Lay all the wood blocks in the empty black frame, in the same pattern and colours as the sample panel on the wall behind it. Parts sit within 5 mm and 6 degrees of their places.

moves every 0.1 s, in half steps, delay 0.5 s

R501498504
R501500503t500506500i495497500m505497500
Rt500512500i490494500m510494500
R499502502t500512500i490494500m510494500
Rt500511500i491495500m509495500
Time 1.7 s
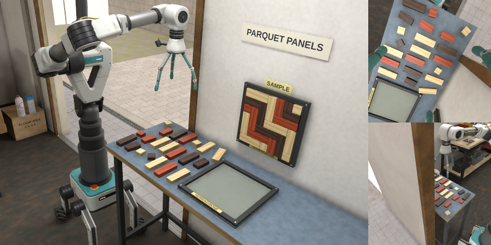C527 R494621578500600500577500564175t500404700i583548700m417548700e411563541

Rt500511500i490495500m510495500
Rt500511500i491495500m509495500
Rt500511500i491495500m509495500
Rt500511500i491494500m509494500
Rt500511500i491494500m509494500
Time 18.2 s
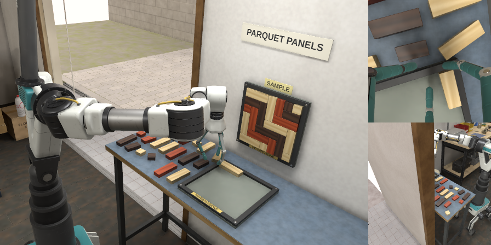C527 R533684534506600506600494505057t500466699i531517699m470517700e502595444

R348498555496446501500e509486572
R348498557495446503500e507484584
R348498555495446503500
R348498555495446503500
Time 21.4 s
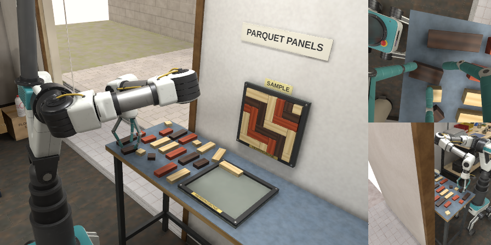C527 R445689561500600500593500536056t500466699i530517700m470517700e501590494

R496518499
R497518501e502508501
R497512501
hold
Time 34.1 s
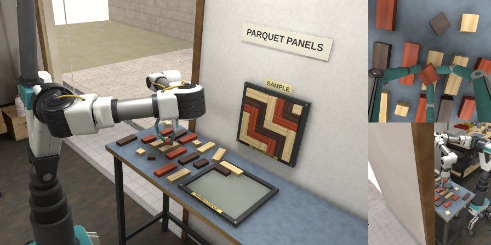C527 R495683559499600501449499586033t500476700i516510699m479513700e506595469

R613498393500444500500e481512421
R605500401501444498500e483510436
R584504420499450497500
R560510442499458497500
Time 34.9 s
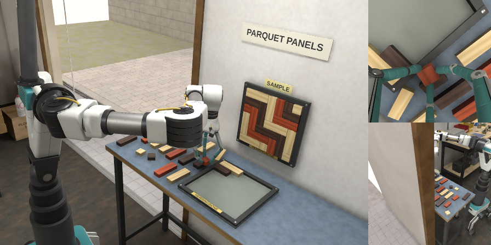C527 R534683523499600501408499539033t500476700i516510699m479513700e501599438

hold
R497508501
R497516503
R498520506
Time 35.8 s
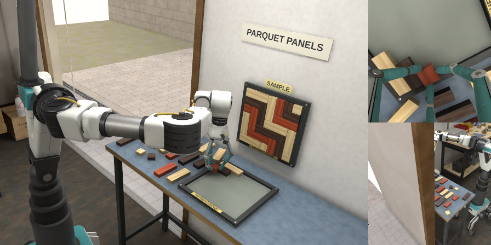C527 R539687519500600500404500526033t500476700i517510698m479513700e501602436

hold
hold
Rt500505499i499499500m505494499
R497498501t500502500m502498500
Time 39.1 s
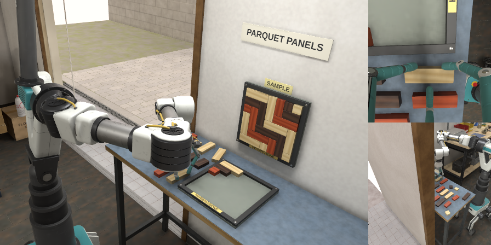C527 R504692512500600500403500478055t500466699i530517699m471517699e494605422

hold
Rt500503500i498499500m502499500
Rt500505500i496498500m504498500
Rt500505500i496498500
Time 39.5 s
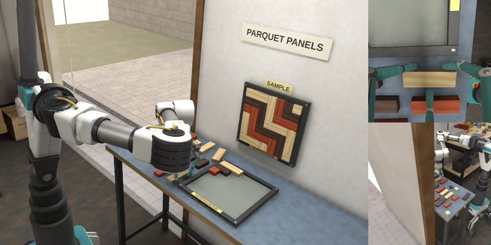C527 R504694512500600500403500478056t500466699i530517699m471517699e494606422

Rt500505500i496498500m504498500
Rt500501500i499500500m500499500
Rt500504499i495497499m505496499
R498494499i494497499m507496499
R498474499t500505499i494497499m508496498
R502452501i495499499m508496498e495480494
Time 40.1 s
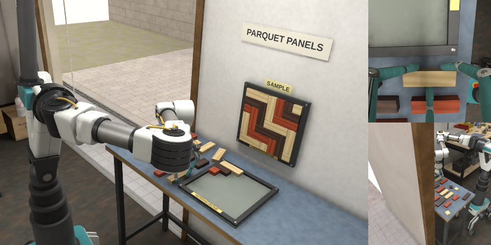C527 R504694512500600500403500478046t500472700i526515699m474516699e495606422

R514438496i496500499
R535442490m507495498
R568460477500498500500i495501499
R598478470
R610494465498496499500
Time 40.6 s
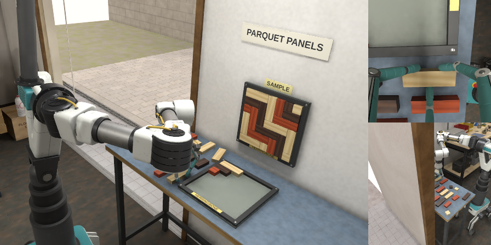C527 R504692512500600500403500478042t500474699i524512699m474515699e494605421

R605500466
R582508473498496499500
R556510482
R528508490501498498500
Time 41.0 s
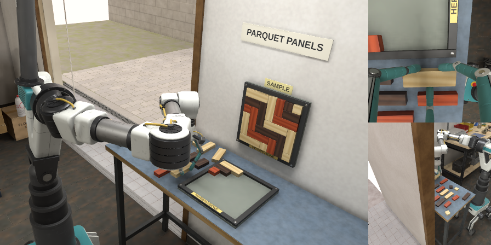C527 R512684509500600500403500477042t500474699i523513699m474515699e493602420

hold
R500500500i496502499
hold
hold
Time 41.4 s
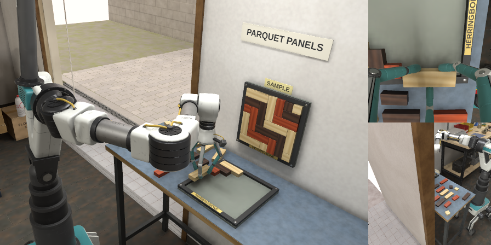C527 R527684505499600500403499475042t500474699i523513699m474515699e493603420

Ri496497499
hold
R496506499
R496514499500498500500i496500499
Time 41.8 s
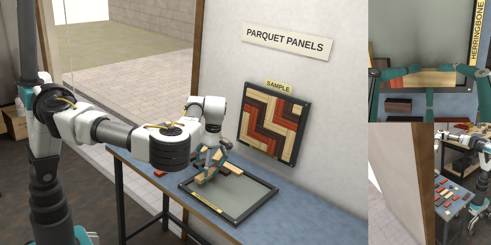C527 R531685503500600500403500475042t500474699i523513699m474515699e493604420

R497522501e501500503
R499522502
R501518504
R501514504i496502500m507495499
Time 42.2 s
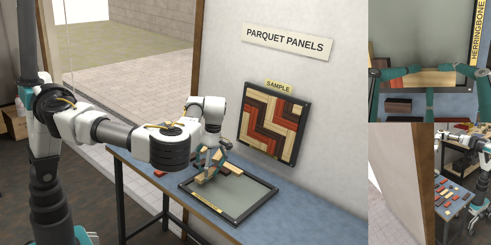C527 R531686503500600500403500475042t500474699i523511699m474515699e493604420

hold
hold
hold
hold
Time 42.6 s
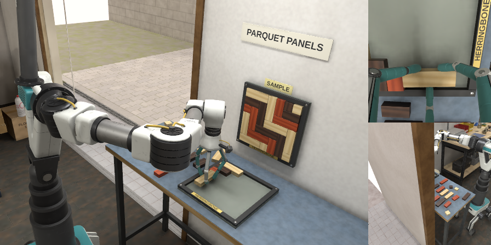C527 R531690504500600500404500474041t500474699i523511698m474515699e494604421

R498498499t500501500i498500500m504498499
R498500499t500499500i500499500m501500500
Ri501501500m499500500
Rt500498500i501501500m498501500
R498496499505500504500t500498500i502502500m498501500
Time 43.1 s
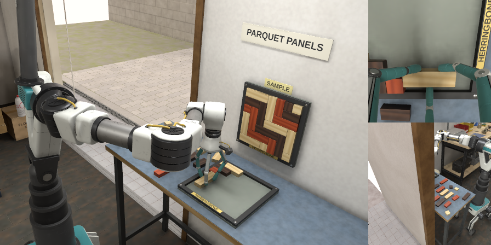C527 R532691504500600500404500474042t500474699i522513699m473515700e494604421

R498494499510502509500t500497500i503502500m498501500
R493492502513502512500t500494500i506504500m497502500
R489492509512502510500t500494500m499501499
R483494515
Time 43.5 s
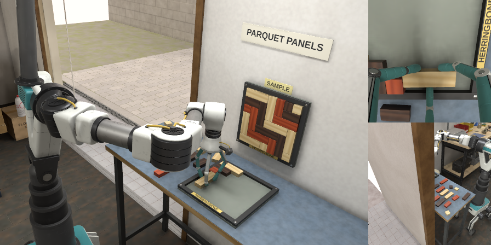C527 R532691504500600500404500474044t500473699i523512699m472516700e494604421

R482496517503500503500
R485496514
R489494509
R492482506499500497500
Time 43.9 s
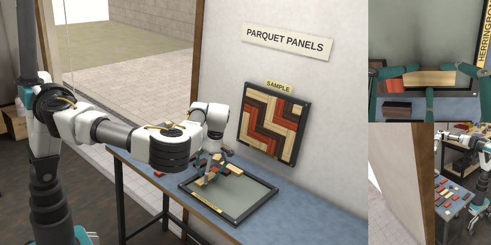C527 R531691505494600506403496474055t500467699i529516699m469518700e493605419

R492468504497500497500
R481462509497500497500
R460466515497500497500
R426476529497500497500
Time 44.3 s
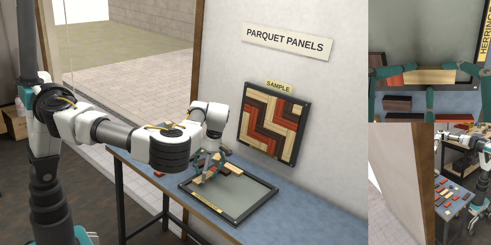C527 R529690507493599507403495474056t500465699i530517699m470518699e493605420

R395486540495500496500e507492513
R374494548495500494500e509490518
R367498550495500494500e513490525
R374504546495500496500e518494535
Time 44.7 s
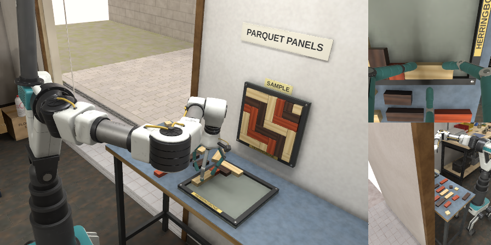C527 R526686508494600506403496475056t500465699i530517699m470518699e493603420

R386510542495500496500e522498545
R412518533494500498500e520498538
R440516523
R465510512498500499500
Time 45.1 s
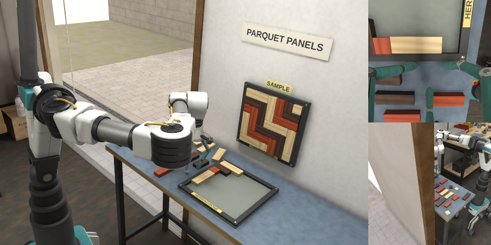C527 R508684515498600503403499475056t500465699i530517699m470518699e495602423

hold
R493500502
hold
hold
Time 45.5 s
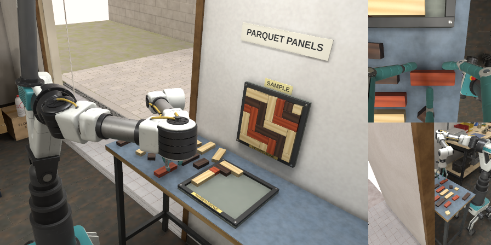C527 R492687521500600500403500475056t500465699i530517699m470518699e498601430

R497514501t500502500i497499500m503498500
R499530502t500504499i494497499m506496499
R500536500t500501500i498499500m502499500
R498528499t500498501i503501501m498501501
Ri504502501
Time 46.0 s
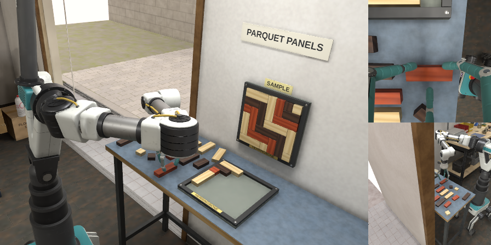C527 R490688521500600500403500475056t500465699i530517699m470518699e499601432

R496506501
R497500501
hold
hold
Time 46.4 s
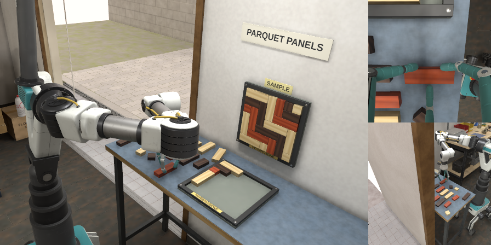C527 R491692522500600500403500475050t500468699i526515699m473516699e499603432

Rt500503500i497499500m503498500
Rt500505500i495498500m505497500
Rt500505500i495497500
Rt500505500i496497500m504498500
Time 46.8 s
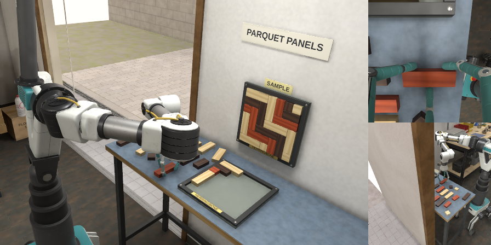C527 R491694521500600500403500475055t500465700i530517700m471517700e499604432

Rt500504499i495497499m506497498
Rt500504499m507496498
R497494501t500505498i493497498m510494497
R497474501t500505499i493498498m509494498
R500450500i493499499
R514440494t500503500i494501499
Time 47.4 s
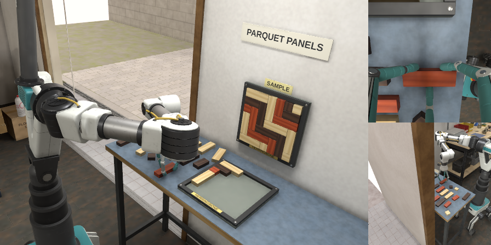C527 R491694522500600500403500475045t500471700i525514700m474515700e499604432

R536444484
R575460474
R609478461e481498460
R630490453e481502460
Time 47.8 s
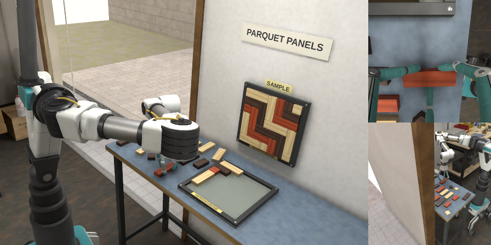C527 R491692522500600500403500475042t500474699i523511699m474515700e499603432

R638496449i495502499
R640498448
R640498450
R631500451
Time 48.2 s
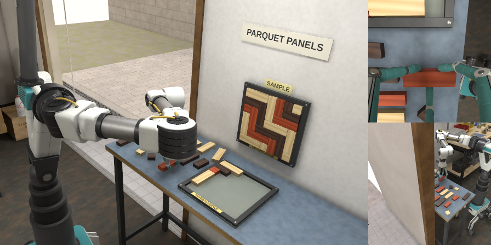C527 R499684519500600500403500475041t500474699i522512699m474515700e497601427

R616502457t500503499i496498499m509495498
R588506467e504500508
R559510479
R531508489
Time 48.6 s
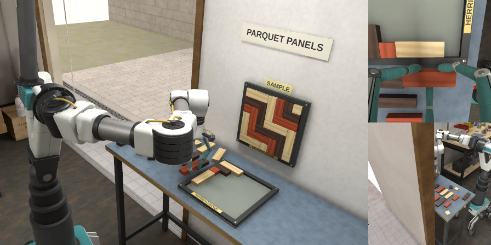C527 R522683511499600500403499475042t500474699i522512699m474515700e495602423

Ri494500499m509494498
hold
hold
R497496501501500498500
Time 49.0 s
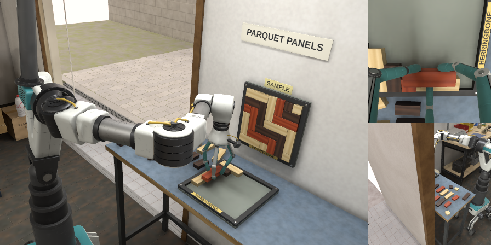C527 R541684504499600500403499475041t500474699i523511699m474515700e496602424

hold
R498502499i495501500
R499510497501502498500
R499518497
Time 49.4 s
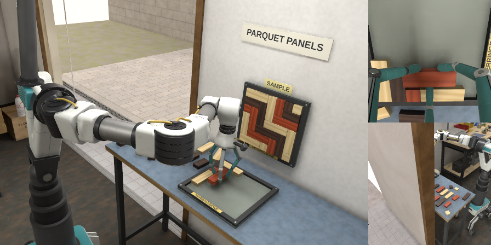C527 R544686503500600500403500475041t500474699i522511699m474515700e496602425

R498522499500502500500
R499522502i494501499
R499518504
R501510504
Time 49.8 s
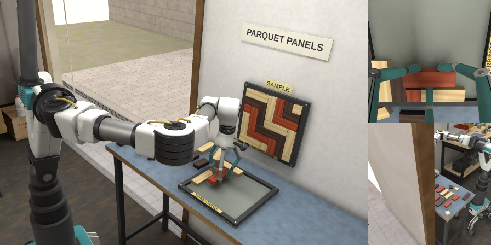C527 R544686502500600500403500475041t500474699i522512699m474515700e496602424

hold
hold
hold
Rt500502500i496501499m507495498
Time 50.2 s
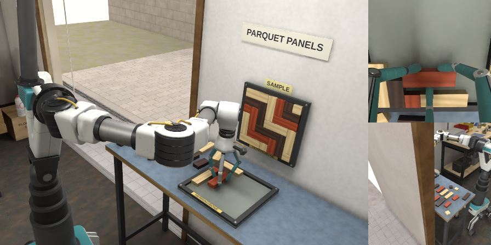C527 R545690502500600500403500476041t500474699i522512699m473515700e496604425

R496498501t500501500i499500500m502498500
Rt500499500i501500500m499500500
R498498499502500501500i501501500m499501500
R501496496512498510500t500498500i502502500m499501500
R502492494522498522500t500497500i502502500m498501500
R496490501526498525500t500494500i506504500m496502500
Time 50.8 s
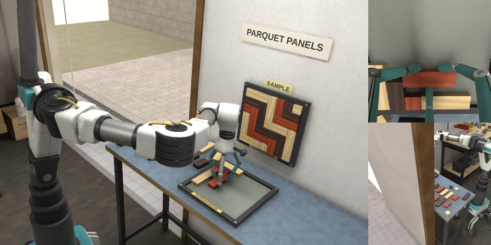C527 R545691503500600500403500476041t500474699i522512699m473515700e496604425

R489490509524498522500t500494500i506504500m497502499
R481490519516498516500m500501499
R477494520
R479496519t500499501
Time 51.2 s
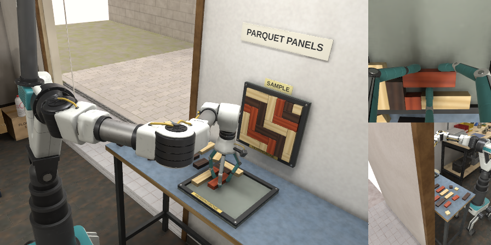C527 R545691503497600503403498475045t500473699i524513699m471516700e496605424

R486494512500500500500
R491482508495500496500
R492468506492500493500
R483464520492502491500e503480509
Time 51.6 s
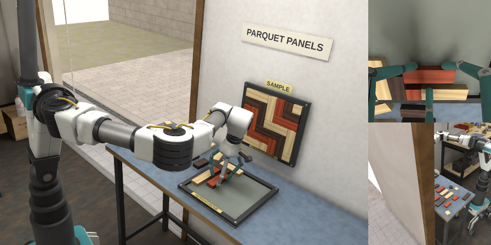C527 R543690505485598516404489473056t500466699i530517700m469518700e495605423

R471468537492502491500
R448480572492502491500
R428490603490502491500
R415496624488502490500e533488580
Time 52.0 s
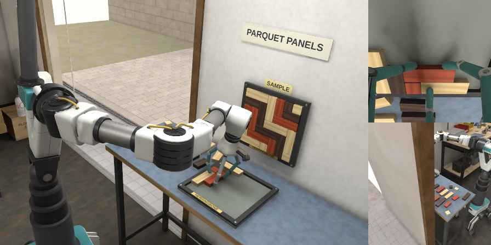C527 R541689507485598515404489473057t500465700i530517700m469518700e495605424

R408496630488502490500e535484595
R413502623488502490500e532480605
R421508611490502491500
R439514586492502491500
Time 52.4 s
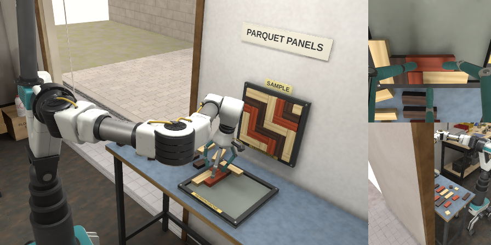C527 R536684514490599511403493475057t500465700i530517700m469518700e498602429

R457518558494502492500
R476514530
R488506513
hold
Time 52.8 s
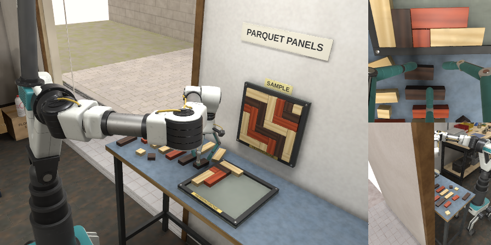C527 R524685532495600504403497476057t500465700i530517700m469518700e502599442

hold
hold
R498512499m501499500
R498528499
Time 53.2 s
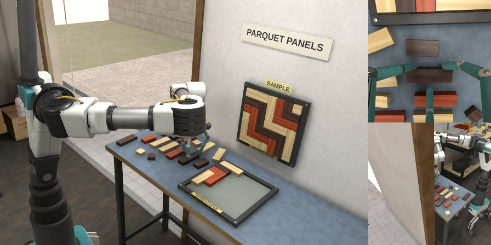C527 R516688544500600500403500477057t500465700i530517700m469518700e505599454

R498534499
R498528499
R497514501
hold
hold
